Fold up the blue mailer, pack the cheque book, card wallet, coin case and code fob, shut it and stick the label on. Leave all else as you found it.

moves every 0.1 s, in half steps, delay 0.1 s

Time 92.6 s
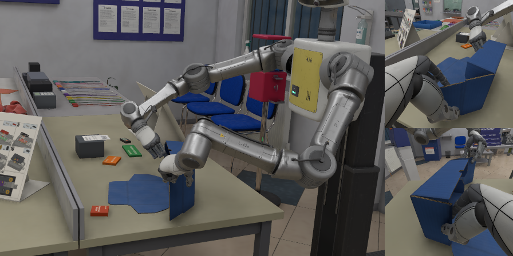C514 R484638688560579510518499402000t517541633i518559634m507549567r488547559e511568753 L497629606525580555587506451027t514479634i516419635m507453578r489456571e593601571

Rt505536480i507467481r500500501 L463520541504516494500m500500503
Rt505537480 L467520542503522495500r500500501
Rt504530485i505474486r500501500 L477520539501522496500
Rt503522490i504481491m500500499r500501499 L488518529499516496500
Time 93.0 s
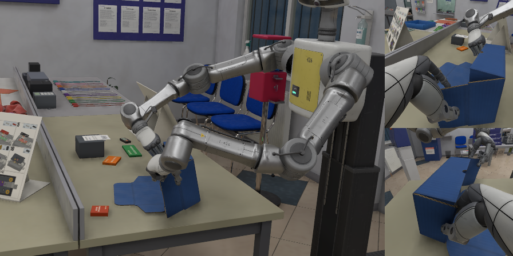C514 R484638688560579510518499402000t517541633i518559634m507549567r488547560e511569752 L489630612532577555582506444026t514479634i516419635m507455575r489457570e581598577

Rt502517494i502487495 Lr500499502
Rt502517494 Lm499499507r500500501
Rt502517494m500500501r500499500 Lm499498508
Rt502517493 L507512508m499498509r500500501
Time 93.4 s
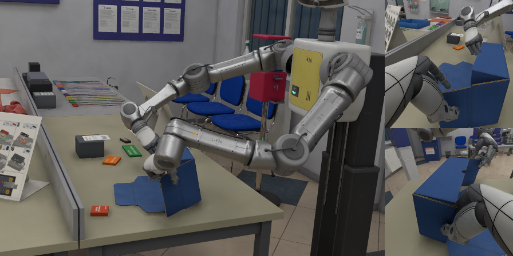C514 R484638688560579510518499402000t517540633i518560635m507549566r488547559e511569753 L488631614535578552580505440026t514479634i516419635m507455574r489457571e576596580

Rt502517493r500499501 L507504508m499497510
Rt502517493 L507494508
Rt502517493 L508482506m499497511
R503498503501500502500t502517493i503485494 L513470500499500498500m500498505
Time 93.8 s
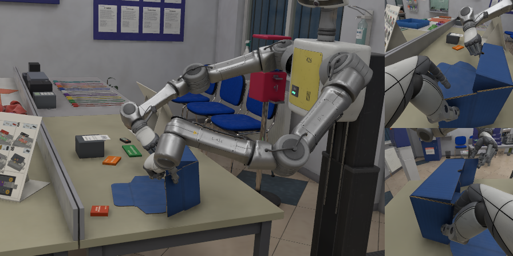C514 R484638688560579510518499402000t517541633i518560635m507549567r488546560e511569753 L488630615536577552580504440027t514480634i516419635m506453582r489457572e576596579

R511498503501500508500t502517494 L524468490498498501500m500500499
R520496504497500516500t502517494 L536480482496494501500
R523494505495500518500t502516494 L541488478494494502500
R523496507495500518500t502520492i502481492 L541488476492494502500m500501497
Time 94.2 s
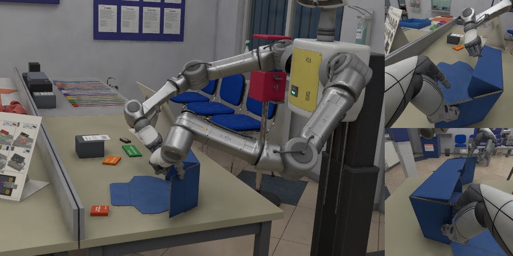C514 R486638689554584509518499402000t517541633i519560635m507549567r488546560e511565759 L493625612534579551581503442027t514480634i516419635m506452583r489457572e581597575

R521498506496500520500t503525489i503477489 L537482478494498502500
R521498506496502520500t504529486i505473487 L533470477496504501500
R514498504t503524489i504479490r500501500 L533462479
R507498502499500504500t502518492i502483493 L536460480498500501500
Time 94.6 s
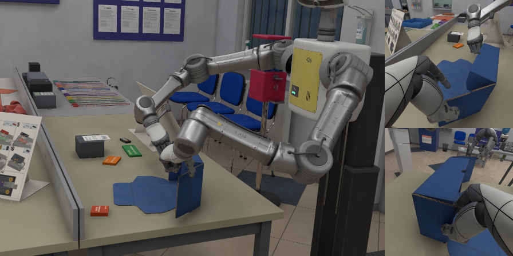C514 R489638689541591507518499402000t517541633i518560635m507549567r488546560e511560770 L501620606532582548581502442027t514480634i516419635m506453581r489457572e590597569

Rt503519492i503483493 L545476483499488498500
R503500501t502516493i502486494 L555490487502474499500
Rt502517493 L554498493502472499500
Rt502518493i502484494 L542498495502478499500
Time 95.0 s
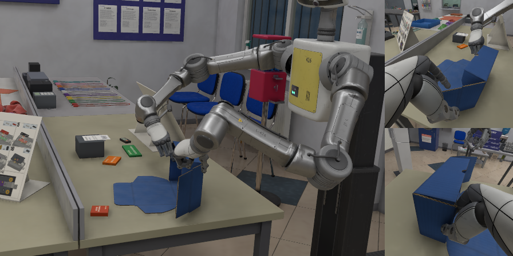C514 R489638689541591507518499402000t517541633i518560634m507549567r488547560e511560771 L511616603526582551588502453027t514480634i516419635m506453580r489457572e601598564

Rt502517494i502486495 L525500498502486499500
Rt502517494
Rt502517493
Rt503521491i504481492r500499500
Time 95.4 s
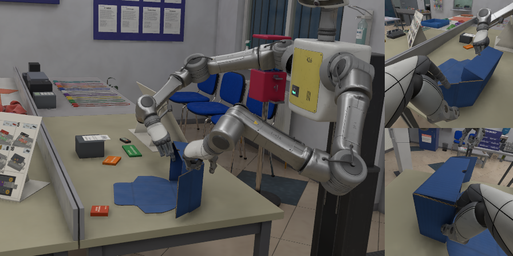C514 R490638689541591507518499402000t517541633i517560635m507549567r488547560e511560771 L515616602521581554592502461027t514480634i516419635m506453580r489457572e611601562

Rt504526488i505476488
Rt504531485i505471485 L502510506
Rt505534482i504467481 L501528510500502500500
Rt506537479i507465479 L500544513498504501500
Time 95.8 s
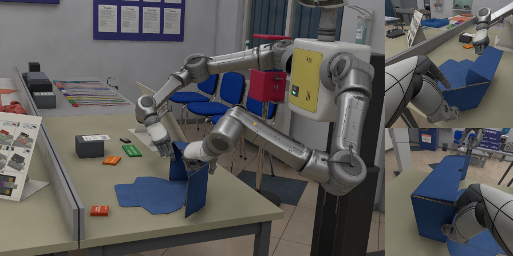C514 R489638689541591507518499402000t517541633i518560635m507549567r488546560e511560771 L515617603522581554592502460027t514480634i516419635m506453580r489457572e611602563

Rt505537479 L499554515498506501500
Rt506537479 L494556521501504497500
Rt506537479 L488566529506500492500
Rt506537479 L479568534509498489500i497489504
